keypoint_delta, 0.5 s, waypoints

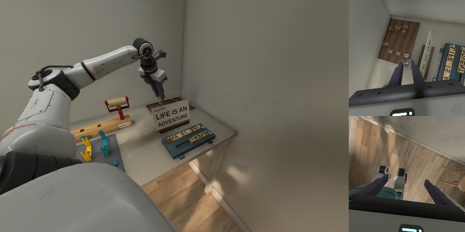R 272 226 -76, 0 100 0, 70 0 -71, 128. L -80 268 607, 15 91 39, 82 11 -57, 27. Base. Head 45 34. Camera 452, 0 56 83, 100 0 0

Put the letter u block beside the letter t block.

R500500500 L568509394488497508538502484 B500500500 E499500
